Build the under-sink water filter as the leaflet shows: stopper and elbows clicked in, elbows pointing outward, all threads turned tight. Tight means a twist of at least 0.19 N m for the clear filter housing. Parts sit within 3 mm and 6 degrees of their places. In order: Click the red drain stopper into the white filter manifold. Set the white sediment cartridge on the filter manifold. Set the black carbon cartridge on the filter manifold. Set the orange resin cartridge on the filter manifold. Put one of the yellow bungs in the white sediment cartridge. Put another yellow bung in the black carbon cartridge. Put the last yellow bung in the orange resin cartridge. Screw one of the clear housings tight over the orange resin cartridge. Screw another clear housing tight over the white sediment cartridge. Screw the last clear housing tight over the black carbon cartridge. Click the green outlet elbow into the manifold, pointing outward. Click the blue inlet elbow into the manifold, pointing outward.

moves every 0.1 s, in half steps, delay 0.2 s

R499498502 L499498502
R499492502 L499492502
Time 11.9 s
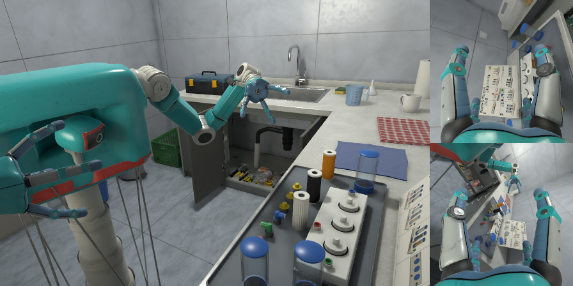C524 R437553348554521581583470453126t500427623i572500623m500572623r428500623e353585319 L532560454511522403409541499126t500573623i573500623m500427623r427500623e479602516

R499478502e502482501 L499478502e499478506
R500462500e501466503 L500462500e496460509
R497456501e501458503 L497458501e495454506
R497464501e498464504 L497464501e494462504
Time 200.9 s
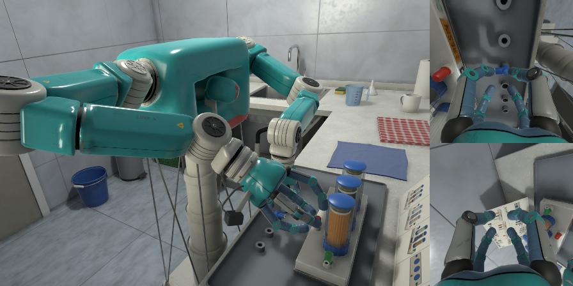C524 R533578342576557469516530594033t500477623i523500623m500523623r477500623e425525343 L537622413496600502402497482036t500525623i524500623m500475623r476500623e569562477

L497534503
L497532501t500496500i495500500m500504500r505500500
L499524502t500495500m500505500
L499514502t500495500i494500500m500505500r506500500
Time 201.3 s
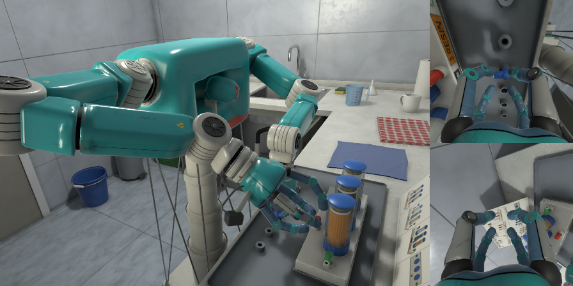C524 R533578342576557469516530594033t500477623i523500623m500523623r477500623e425525343 L537627414496600502402497479036t500525623i524500623m500475623r476500623e568565478

Lt500495500i494500500m500505500r506500500
Lt500495500i494500500m500505500r506500500
Lt500495500i494500500m500505500r506500500
Lt500495500i499500499m500501500r501500499
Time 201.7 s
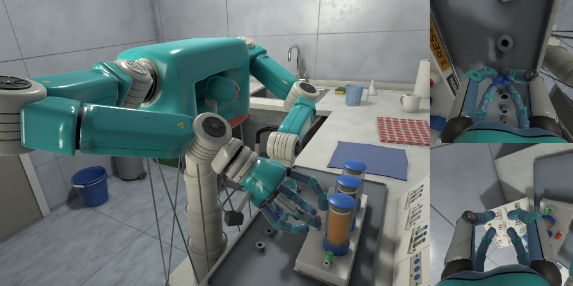C524 R533578342576557469516530594033t500477623i523500623m500523623r477500623e425525343 L537632414496600502402497479025t500519623i519500624m500480623r481500623e567566478

Lt500497498i493500496m500506497r507500496
Lt500492495i485500492m500514493r515500492
L500496500t500487492i478500488m500522488r522500488
L499480502t500487492i479500488m500522487r522500487
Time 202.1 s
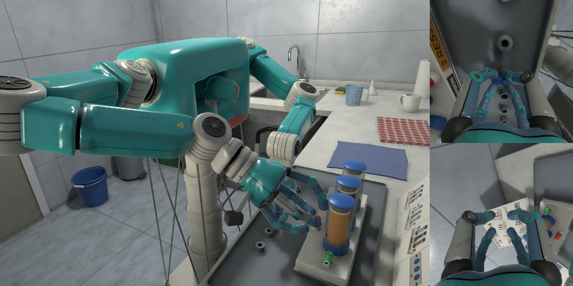C524 R533578342576557469516530594033t500477623i523500623m500523623r477500623e425525343 L537632414496600502402497479021t500515624i517500624m500482624r483500624e567566478

L499458502500496500500m500521488r522500488e508490501
L505434502500484500500t500488493i480500489
L516416507500470500500t500488494
L537408514500460500500
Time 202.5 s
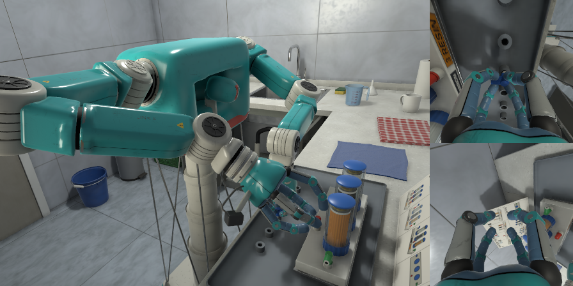C524 R533578342576557469516530594033t500477623i523500623m500523623r477500623e425525343 L537627414496600502403497478017t500514622i514500623m500484623r485500623e568565478

L557408519498454499500
L574414525500450500500
L584424529500450500500
L589434531500450500500e552462545
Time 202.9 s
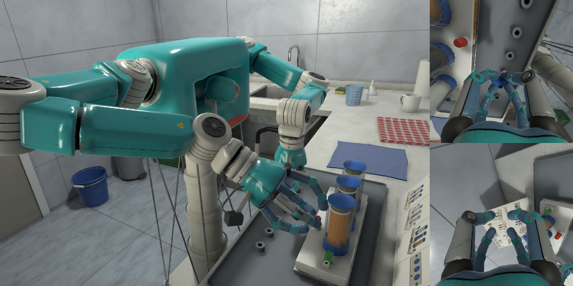C524 R533578342576557469516530594033t500477623i523500623m500523623r477500623e425525343 L545608417496600501413497451017t500514622i514500623m500484623r485500623e576558482

L595440532500450500500e550456549
L598442531500450500500
L597448532500450500500e540456548
L603462535500450500500e537458554
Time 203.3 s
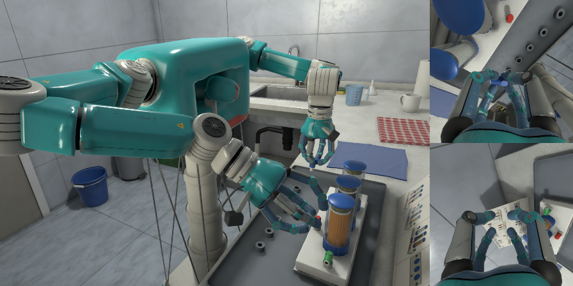C524 R533578342576557469516530594033t500477623i523500623m500523623r477500623e425525343 L565593423496600499438497422017t500514622i514500623m500484623r485500623e588549492

L601486534500452500500
L584530527500452500500
L562574519500450500500
L533598510498452499500
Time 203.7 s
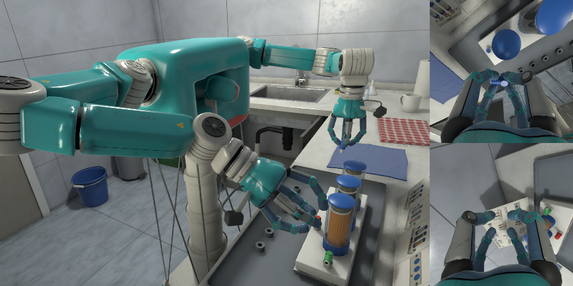C524 R533578342576557469516530594033t500477623i523500623m500523623r477500623e425525343 L588586431496600498471497404017t500514622i514500623m500484623r485500623e595542503

L513602506498456499500
R497498501 L501588503498462499500
L498566499499472497500
L498540499501484498500
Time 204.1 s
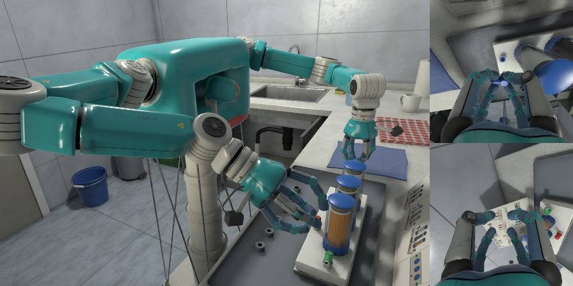C524 R533578342576558469516530594033t500477623i523500623m500523623r477500623e425525343 L597606434497600497508497400017t500514622i514500623m500484623r485500623e595552507

L497520501
L497506501
L499500502
hold
